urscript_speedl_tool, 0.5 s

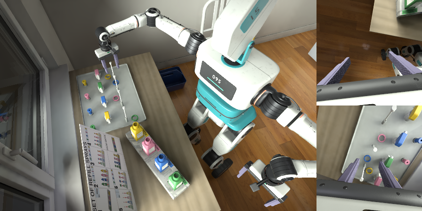R -312 985 951, 0 100 0, -84 0 -55, 65. L 366 915 207, 0 100 0, -60 0 80, 128. Base. Camera 1168, -2 83 56, 100 2 0

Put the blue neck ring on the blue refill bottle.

speedl(in_tool([-0.061, -0.010, 0.178, -0.01, 0.00, 0.21]), a=5) # right
rq_move(126) # right
speedl(in_tool([0.000, 0.000, 0.000, 0.00, 0.00, 0.00]), a=5) # left
rq_move(0) # left
set_base([0.000, 0.000, 0.000])
